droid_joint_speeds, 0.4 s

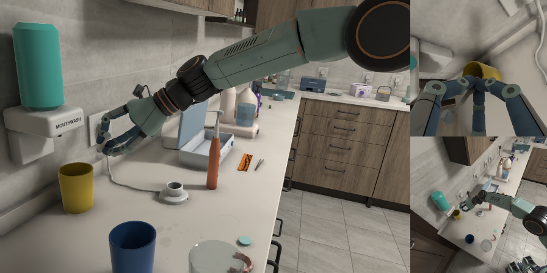R joints -25 50 56 53 38 97, 651 454 985, 29 72 -63, -19 -61 -77, 6, tips 0 -15 146, 3 2 145, -12 7 146. Torso joints 246. Camera 3 549 1240, 84 -44 -33, -44 -90 7

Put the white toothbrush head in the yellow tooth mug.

[0.00, 0.01, -0.01, 0.06, 0.05, 0.03, 1.00, 0.000, 0.000, 0.000, 0.000, 0.000, 0.000, 0.000, 0.000, 0.000, 0.000]
